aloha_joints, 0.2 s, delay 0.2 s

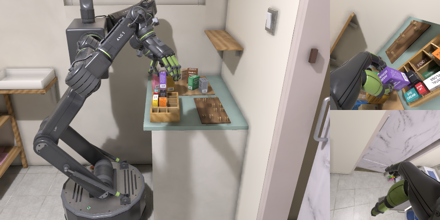R joints 142 95 -101 130 76 -111 62, 319 -443 344, -1 -1 -100, 79 -62 0, 96, tips 15 -12 123, 21 106 124, 4 106 125, -13 107 122, -28 104 102. L joints 111 16 -115 134 50 -85 110, 381 26 174, 17 13 -98, -97 22 -14, 33, tips 17 -22 124, 22 -70 125, 4 -70 125, -10 -40 66, -22 -39 60. Torso joints 405. Base. Camera 171 -1453 708, 13 88 -45, 99 -15 0
[1.936, 0.277, -2.003, 2.336, 0.876, -1.475, 1.927, 0.34, 0.017, -0.022, 0.124, 0.022, -0.070, 0.125, 0.004, -0.070, 0.125, -0.010, -0.040, 0.066, -0.022, -0.039, 0.060, 2.475, 1.665, -1.766, 2.265, 1.321, -1.935, 1.076, 1.00, 0.015, -0.012, 0.123, 0.021, 0.106, 0.124, 0.004, 0.106, 0.125, -0.013, 0.107, 0.122, -0.028, 0.104, 0.102, 0.405, 0.000, 0.000, 0.000]

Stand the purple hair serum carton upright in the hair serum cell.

[1.893, 0.226, -2.029, 2.293, 0.874, -1.509, 1.917, 0.18, 0.017, -0.034, 0.122, 0.022, -0.066, 0.124, 0.004, -0.065, 0.124, -0.010, -0.040, 0.067, -0.021, -0.039, 0.060, 2.474, 1.664, -1.766, 2.265, 1.320, -1.935, 1.077, 1.00, 0.015, -0.012, 0.123, 0.021, 0.106, 0.124, 0.004, 0.106, 0.125, -0.013, 0.107, 0.122, -0.028, 0.104, 0.102, 0.406, 0.000, 0.000, 0.000]
